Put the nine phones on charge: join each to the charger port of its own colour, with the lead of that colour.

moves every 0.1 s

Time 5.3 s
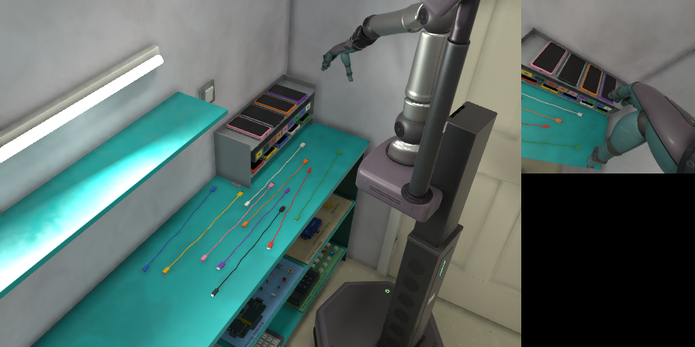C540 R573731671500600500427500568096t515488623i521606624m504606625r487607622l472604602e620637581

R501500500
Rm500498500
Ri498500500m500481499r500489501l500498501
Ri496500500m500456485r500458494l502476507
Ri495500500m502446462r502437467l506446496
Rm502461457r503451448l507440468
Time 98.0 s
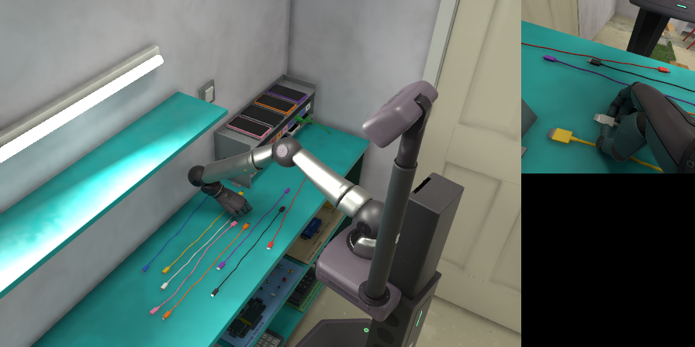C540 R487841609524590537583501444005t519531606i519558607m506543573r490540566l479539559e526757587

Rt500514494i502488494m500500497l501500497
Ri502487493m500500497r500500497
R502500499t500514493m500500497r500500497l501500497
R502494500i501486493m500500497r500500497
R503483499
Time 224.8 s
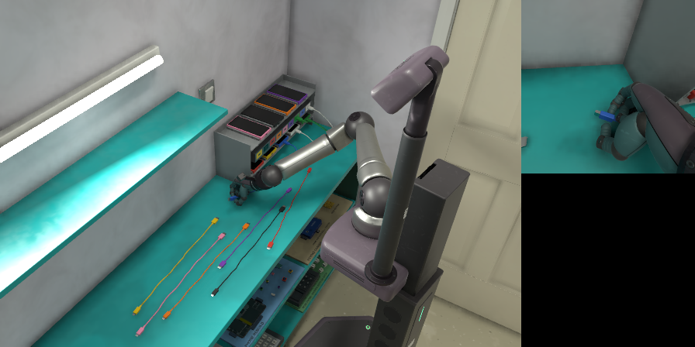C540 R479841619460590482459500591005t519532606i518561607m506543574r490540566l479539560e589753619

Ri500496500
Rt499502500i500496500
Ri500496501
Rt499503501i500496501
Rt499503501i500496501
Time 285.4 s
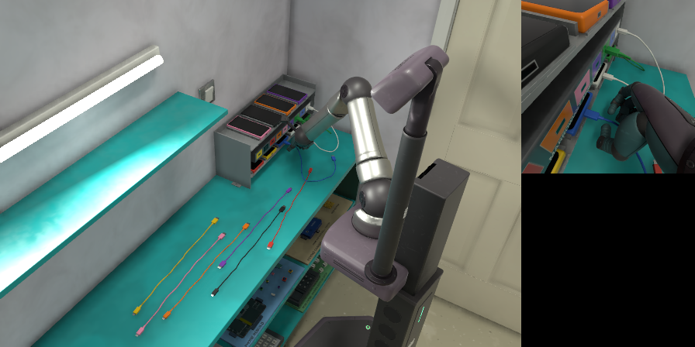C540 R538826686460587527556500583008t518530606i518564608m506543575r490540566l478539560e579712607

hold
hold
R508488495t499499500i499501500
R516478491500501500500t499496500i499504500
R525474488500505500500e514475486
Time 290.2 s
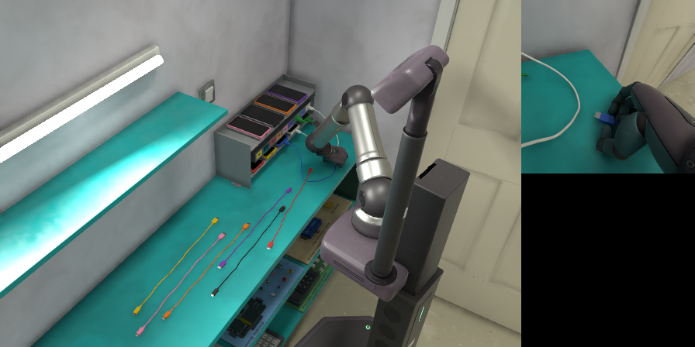C540 R582841682495590544599500510009t517530606i518564608m506543575r490540566l478539560e582723612

Ri501495500
Ri501495500
Rt500502500i500495500
Rt500500499i500498499m500500499l500500499
Rt500506497i501494496m500500497r500500498l501500498
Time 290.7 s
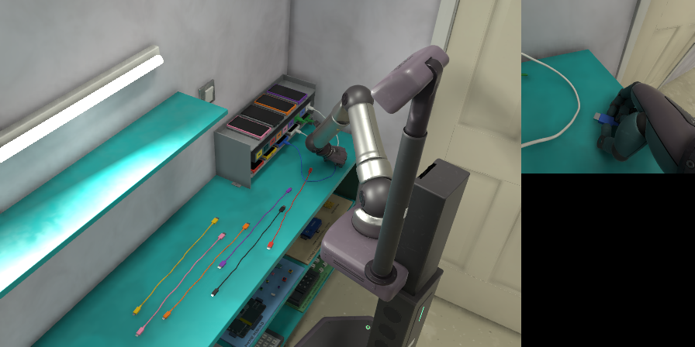C540 R582841682495590544599500510005t518531606i518559608m506543574r490540566l478539560e582723612

Rt501511494i502490493r500500497l501500497
Rt501508496i502493496m500500497r500500497
R501497499t500506497i501494497m500500497r500500497l501500497
R501493499t500503498i501496498m500500497r500500497
R501484499m500500497r500500497l501500498
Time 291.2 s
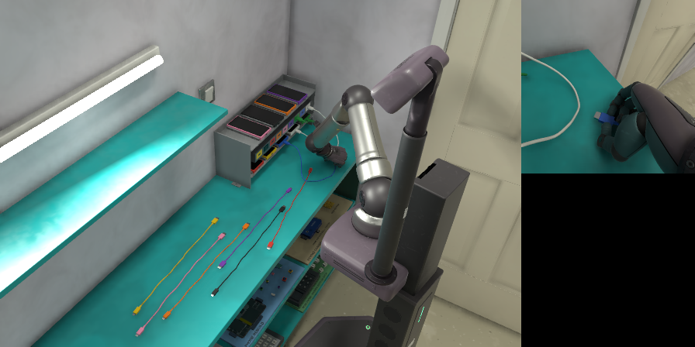C540 R582841682495590544599500510004t518533606i518560607m507543569r490540562l479539556e582723612

R500474499m500500497r500500497l500500498
R500472500m500500497l500500498
R500479500m500500497r500501497l500501498
hold
Rm500501498l500501499
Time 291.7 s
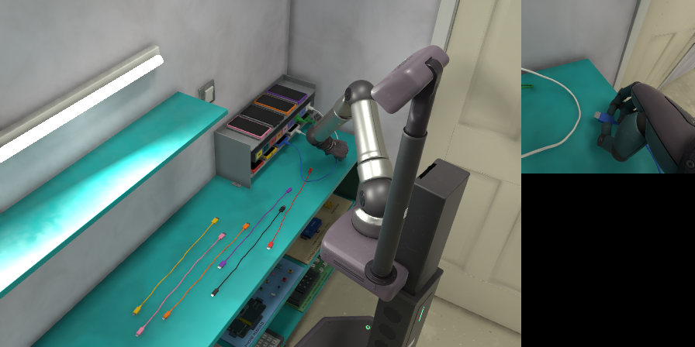C540 R582833683495590544599500510004t518533606i519560607m507543565r491540558l479540552e583717610

Rm500501498r499501499l500501499
hold
R500497499
R499485501m500501500r500501499l500501499
R497473504499498500500
R495465508499492500500
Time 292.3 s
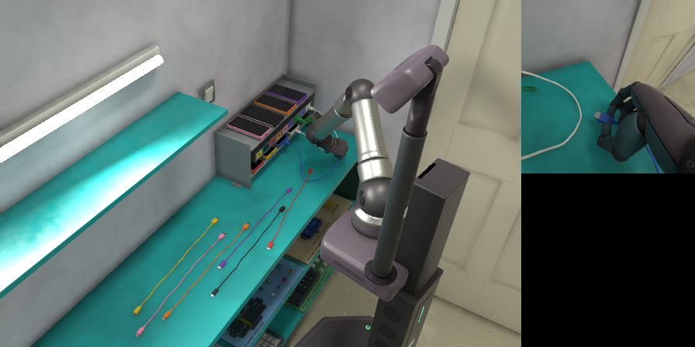C540 R582829683495590544599500511005t518533606i519560607m507545563r490542556l478542551e584715609

R493464513499485500500t499503498r500502499
R491466517500480500500
R489468521500477500500
R487471522500477500500
R487472524500477500500
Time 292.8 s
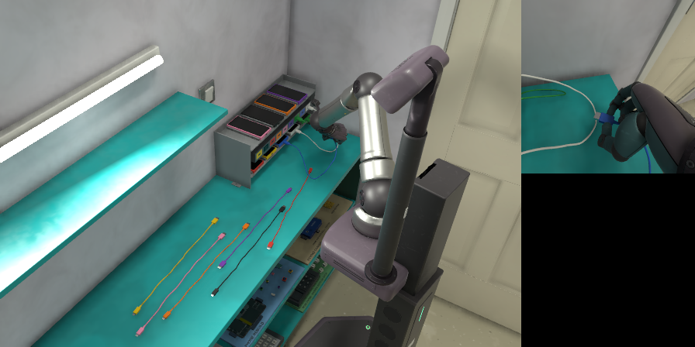C540 R577816690485590540594500535005t518533606i519560607m507545563r490543556l478542551e588707604

R487474525500477500500
R486477526501476500500
R485482527501476500500
R484486528501477500500
R483491530500477500500t501504497i501494497
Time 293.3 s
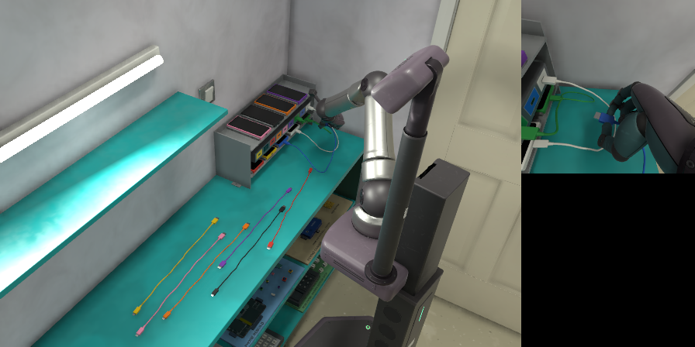C540 R571808701473590533578500563005t518533606i519560607m507545563r490543556l478542551e594705603

R482495531500477500500t500503498i500495498
R481498532500477501500i500494498
R479501531501478501500t500505497i501493497
R477504527501485501500t500506496i501492496
R477506523501491500500t500508495i502490495
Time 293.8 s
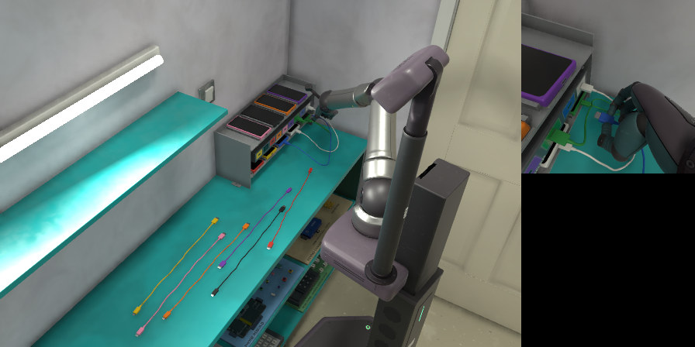C540 R563808713464590523555500583005t518533606i518560608m507545563r490543556l478542551e600715608

R482505514t500507496i502491496
Rt500503498i501495498m500500499
hold
R499499499
hold
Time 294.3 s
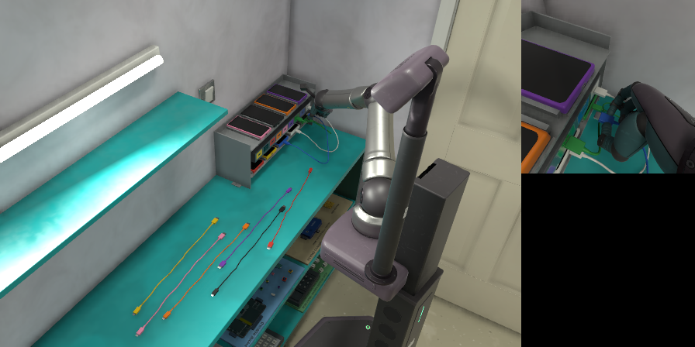C540 R559809717464590523553500585005t518533606i518560608m507545562r490543556l478542551e599720611

hold
R500499499
R499499499501500500500
R495499503504500498500
R489499505507500496500
R487499506507500495500
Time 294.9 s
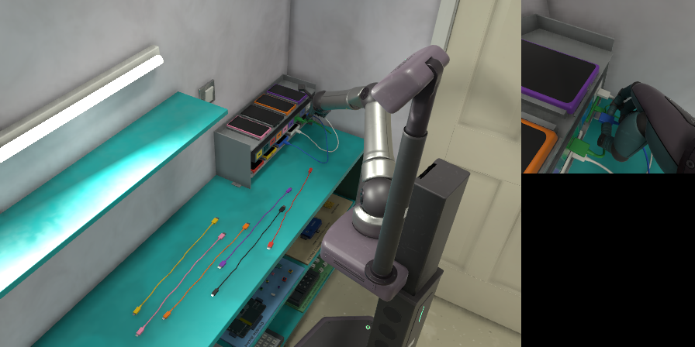C540 R557810719466590526553495585005t518533606i518560608m507545562r490543556l478542551e596720611

R489499505505500497500
R493498503
R495499502
R495498502
R494499501500501500500
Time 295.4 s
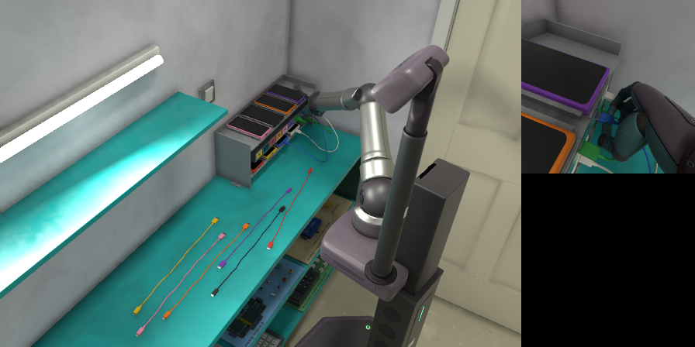C540 R554810720467590529553492585005t518533606i518560608m507545562r490543556l478542551e592721612

R494498501i501494497m500500501
Rt500505497i501493496
Rt501506496i502491495
Rt502508496i502490495
Rt502509495i502489494
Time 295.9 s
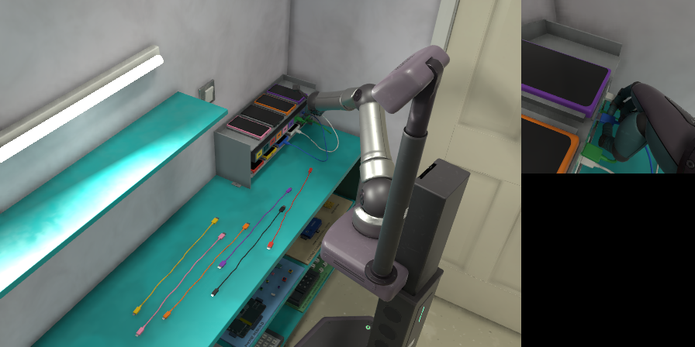C540 R554809721468590529554492584005t517533606i518560607m507545563r490543556l478542551e591722612

Rt502510494i502488493
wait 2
R497499499499500501500t503519489i504481488r500499501l500500501
R496499499498500502500t505524483i506476482
R493499500498501503500t505525483
R491498501498501502500t504527481i506473480r499501499
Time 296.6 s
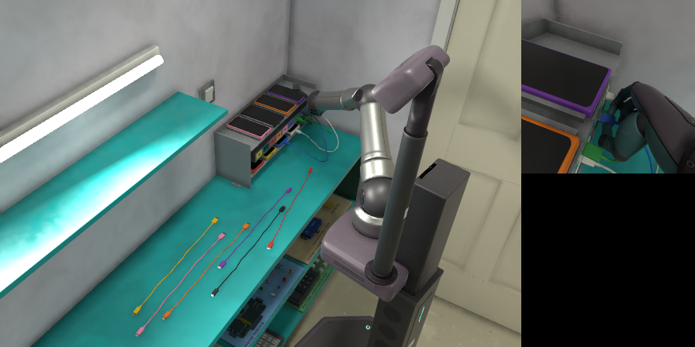C540 R553810721467590528554494584004t517533606i518560607m507545563r490542557l478542551e592722612

R490498501l500500499
R491498501
hold
hold
hold
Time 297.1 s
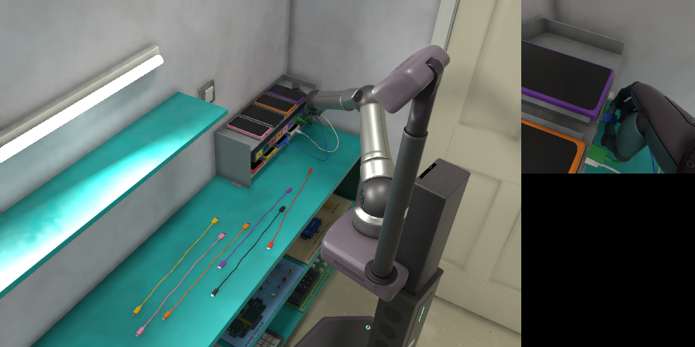C540 R552810721466590527555495583003t514536605i518561608m507545563r490543556l478542551e592724613

R494498499501500500500
Rt506518489i505478486
R495498499t502506497i501493497
R497498498501499500500t500499500i500501500
Rt500496500i500503500
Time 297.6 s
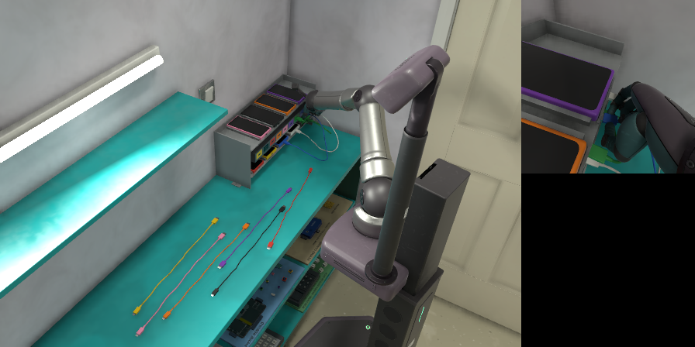C540 R552809721466590528555495583004t514535605i518562609m507545563r490543556l478542551e591723613

Rt501494501i500505500
R498499498t503493502i500504499m500499505r500499502l500499501
Rt504492502m500500506r500498506l501498505
Rt505491502i500500499m500500506r500498504l501499504
R499500496t505491502m500500505r500498506l501499506
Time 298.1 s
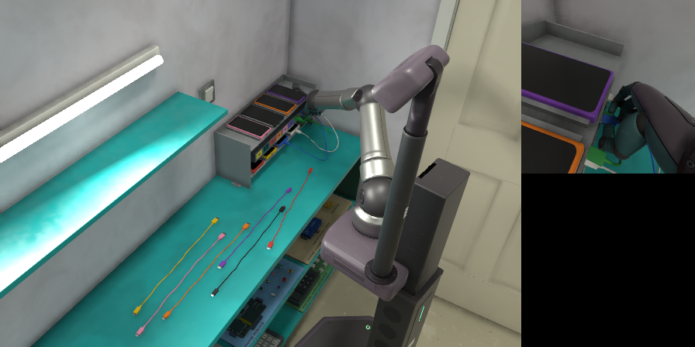C540 R553809722466590528555494583009t516531605i518566607m507545570r490541560l478540555e592723613

R508503492498501502500t504491502m500499504r500499505
R515506488495501504500t502500502i500496500m500499504r500499505l501499504
R515505488t500505502i500496501
R511504491497501502500t497505501i500496501r500500501
Rt498501500i500495500
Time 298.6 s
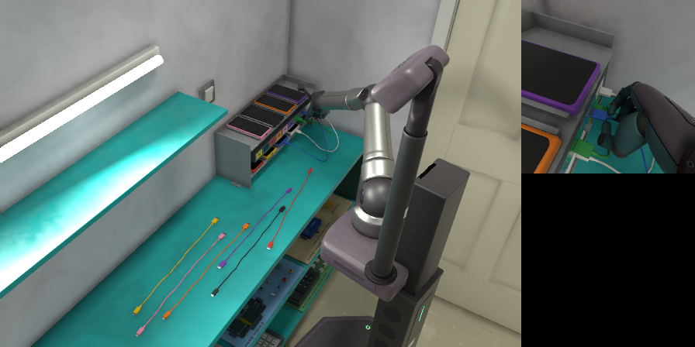C540 R556811718463590525556500583002t518535607i518561608m507544574r490540566l479539560e596722612

Rt499500500i500495500
Rt500501500
Rt500502500
Rt501505496i501493496m500500499r500500499l500500499
R499498499t502512492i503487492m500500497r500500497l500500497
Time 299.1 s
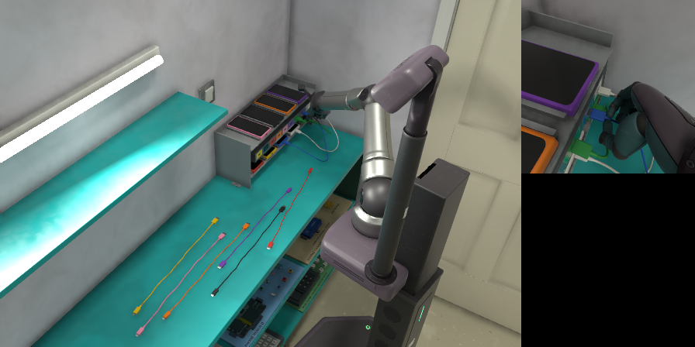C540 R557811719464590525556500583000t518538605i519554606m507544573r490540565l479539559e596722612

R495497500t502514491i503485491l501500497
R490495502t499498502i499504502m500500502r500500501l500500501
R486495503t499497503i499506503m500500502l500500502
R482496504t500496504i499506503m499500502
R479498504t502497503
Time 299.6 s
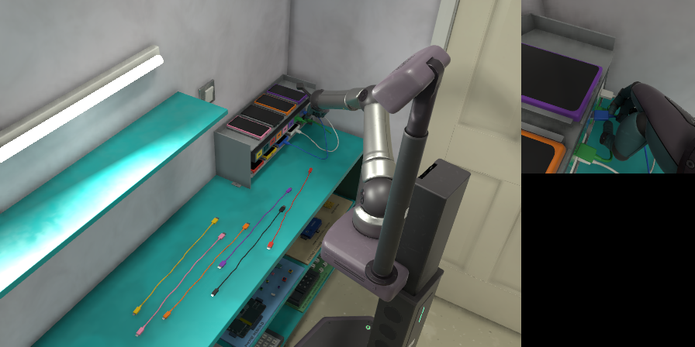C540 R555810720464590525557500582002t517536607i518562609m506544574r490540565l478539559e595723613

R478498504i500499500
R480498502t501501499i501496499
Rt501505498i501495497
R495500498t502509495i502489494m500500498r500501498l501500499
Rt502511494i502487492r500500498l501500498
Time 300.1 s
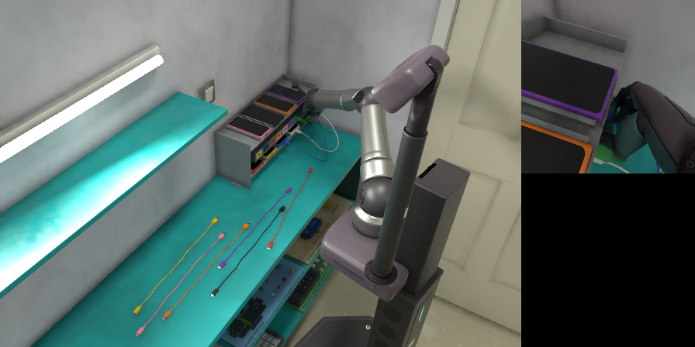C540 R551810721464590525556500583001t516538606i518563609m506543573r490540565l479539559e593725614

R498500498t502506496i502490494r500500499l500500499
R500499497t501496499i500498497m500500501r500500501l500500501
R500499497t501491502i500502499m500500502r500500502
Rt501490501i500503499
Rt501489501m500500502l500500501
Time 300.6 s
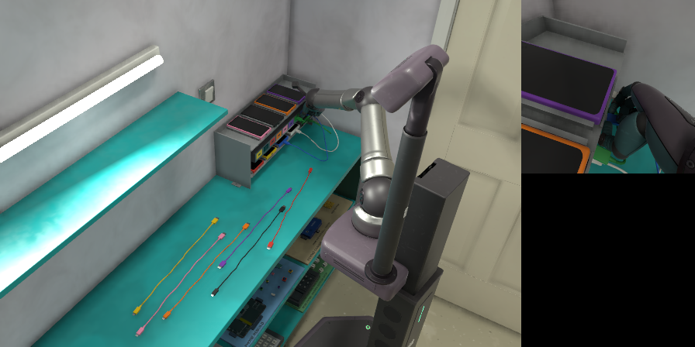C540 R551810722464590525556500583005t518535606i518565608m506543573r490540566l479539559e593725614

Rt501489501
Rt500488501m500501502
R500499494t500488501
R512500489t500487501i499502501
R523500484t500486500i499503501
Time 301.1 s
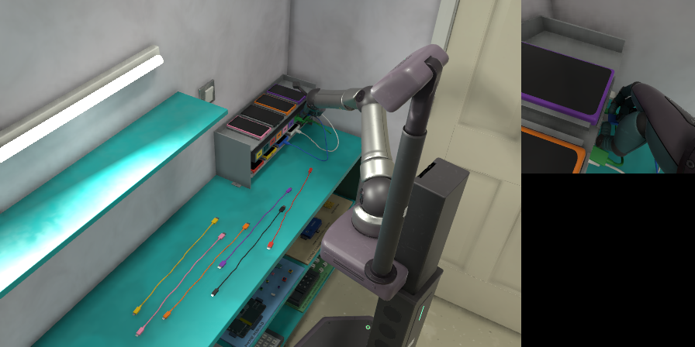C540 R553810721464590525556500583007t520532605i518565607m506544575r490540566l478539560e594725613

R523500484t498486500
Rt497487501m500500499
R505500495t499495500i500499500
R502500498t499499500
Rt499501499
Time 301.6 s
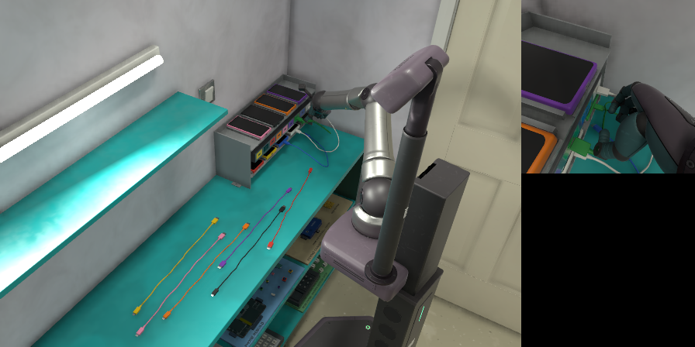C540 R557810718463590525556500583018t518522605i517566608m506544574r490540566l478539560e597721611

Rt499503499
Rt499503499
Rt499502500
hold
Rt499499502i500499500
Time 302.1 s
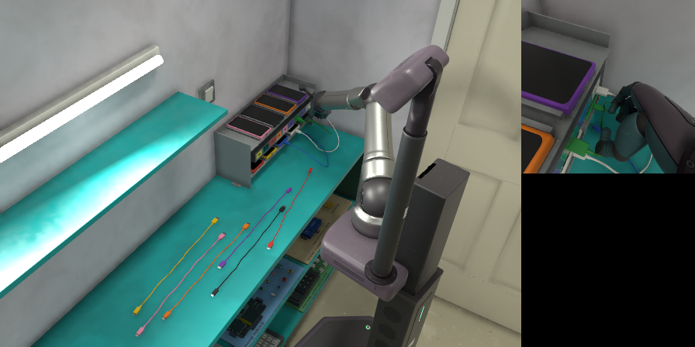C540 R558810718464590525556500583015t517525605i517566608m506544574r490540566l478539560e597721611

R505491496t500503502
R512481491
R518478485500503500500t501504500i500499500
R519484479499508499500t500501499i500497499l501500499
R517498474499514499500t500499500i500499500l501500500
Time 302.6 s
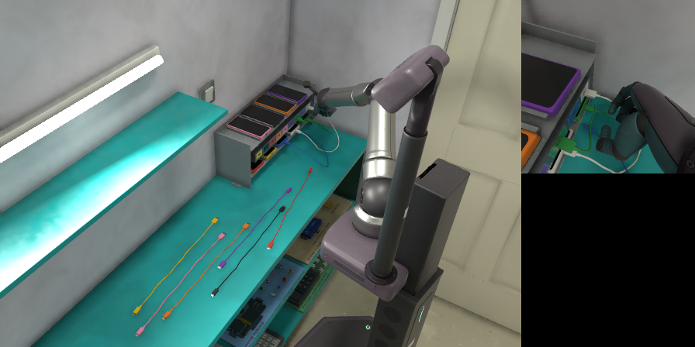C540 R563805713465590526560500580011t517528606i518564608m506544574r490540566l479539559e599714608

R514510472499518499500t500501499i500498499
R512519471499521499500t500501500i500501500
R512523471499522498500
R511525470499523498500
R511526470498523498500
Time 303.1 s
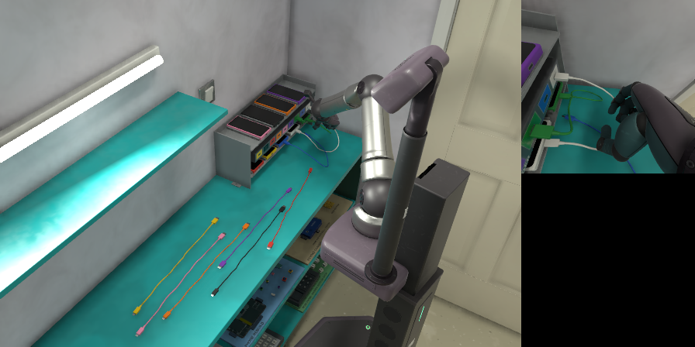C540 R568813702475591534580500560011t517529606i518565608m506544574r490540566l479539560e592710606

R511526470498523499500
R511527470498522499500
R511527470498522499500
R511527471498522499500
R511527471498523499500
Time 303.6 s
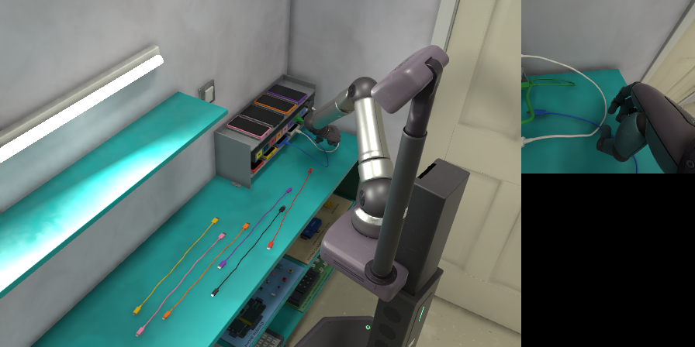C540 R573824691487592537595500532011t517529606i518565608m506544574r490540566l479539560e585713608

R510527472498523499500
R508521478499518499500
hold
hold
hold
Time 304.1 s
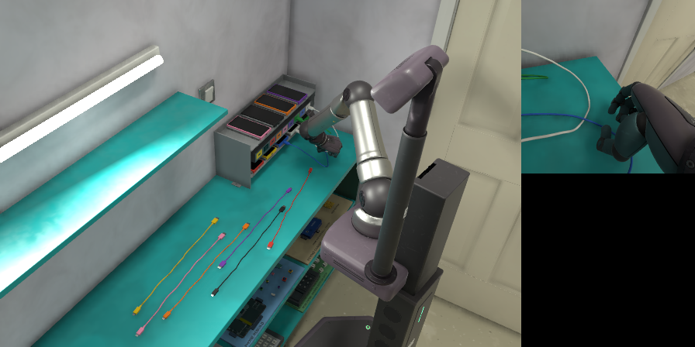C540 R575831684495592538599500514011t517529606i518565608m506544574r490540566l479539560e582718610

hold
hold
R500507506
R499515512500499500500
R499522516
R498524515
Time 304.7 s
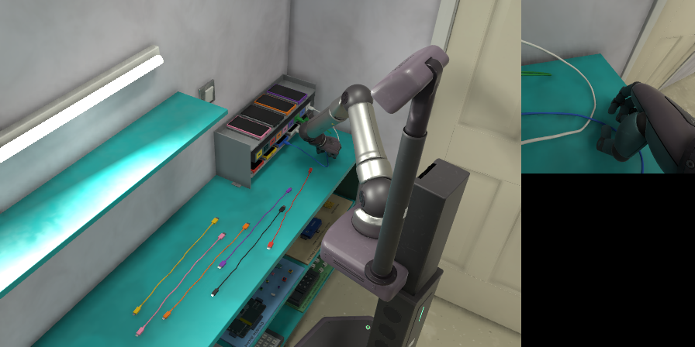C540 R575835688495593537599500514011t517529606i518565608m506544574r490540566l479539560e582722612

R499523511500499500500
R499520507
R499514503
hold
hold
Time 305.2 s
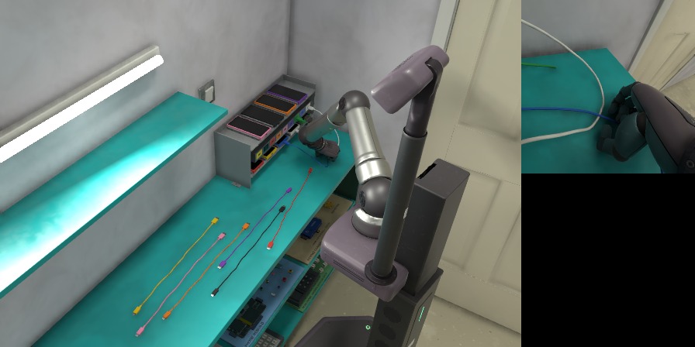C540 R575841691495593537599499515010t517529605i518565607m506544574r490540566l479539560e580729614

hold
Rt500504501i500496500
hold
Ri500496500
Ri500496501
Rt500502501i501496501
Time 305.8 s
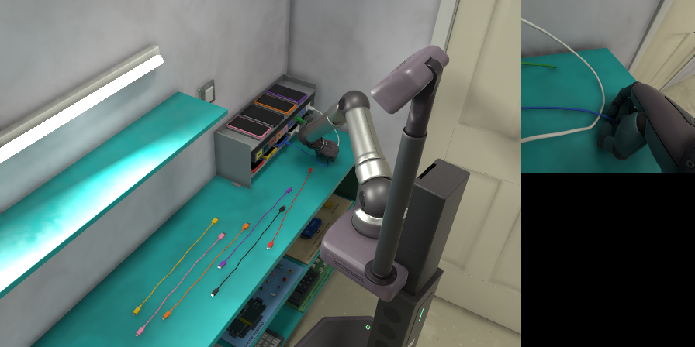C540 R574841691495593537599500515005t518533606i518561607m506544574r490540566l479539560e580729614

Rt500502501i501496501
Rt500503500i501495500
Ri500495500
Rt499503500i500495500
Ri500496500
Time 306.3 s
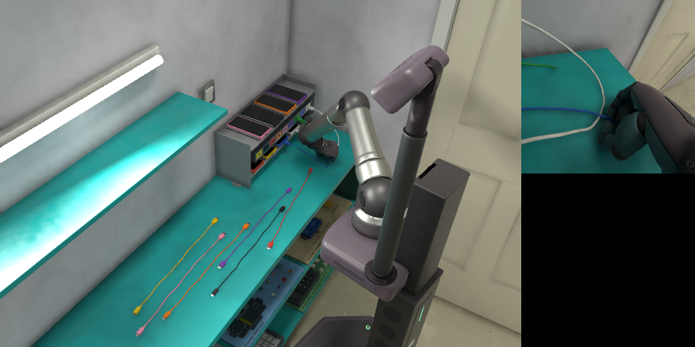C540 R575841691495593537599499515000t518536606i519554607m506544574r490540566l479539560e580729614

Rt499503501i500496500
Rt499500501i500496500
Rt500498501
Ri501496499
Rt500503499i501498499
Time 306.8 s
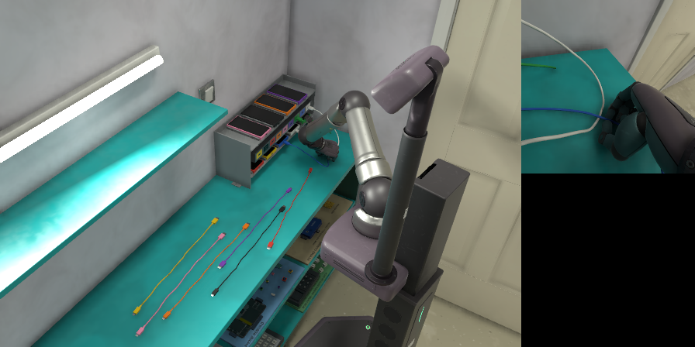C540 R575841691495593537599499515000t518536606i519551608m506544574r490540566l479539560e580729614

Rt500506498i501496497m500500497r500500497l500500498
R499501499t500509497i501493496
R500496499t500508497i501493496m500500497r500500497l501500497
R500490498m500500497r500500497l501501497
R501481495m500500497
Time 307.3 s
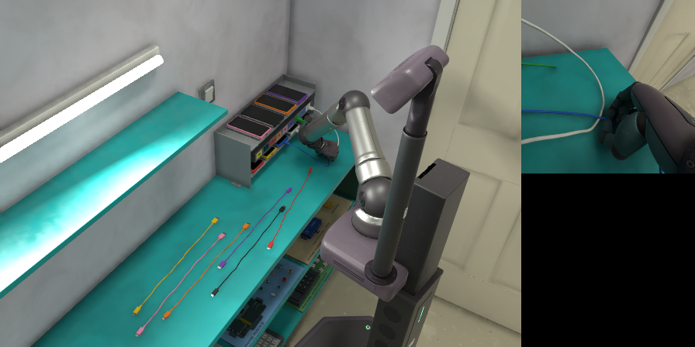C540 R575841691495593537599500515000t519537606i519551607m506544570r490540562l479539556e581729614

R502474492t500506497i501494496m500500497r500500497l500500498
R502479492t500504498i501496498m500500497r500500497l500500498
R501487494t499503499i500497499m500500497l500500498
Rr500501498l500501498
Ri501497498l500501499
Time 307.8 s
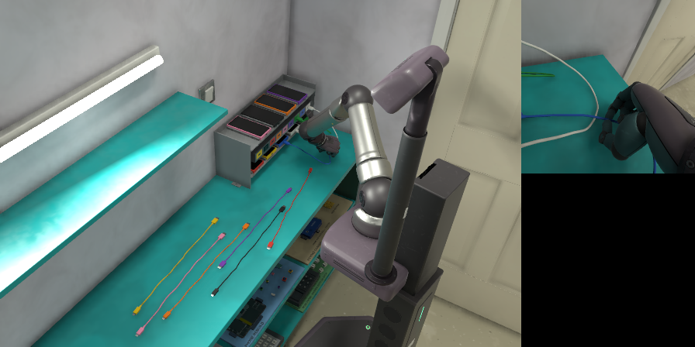C540 R575834689495593537599500515000t518537606i519551608m506544565r490540558l479540553e582723612

Ri501496498r500502500
hold
hold
hold
R502485496
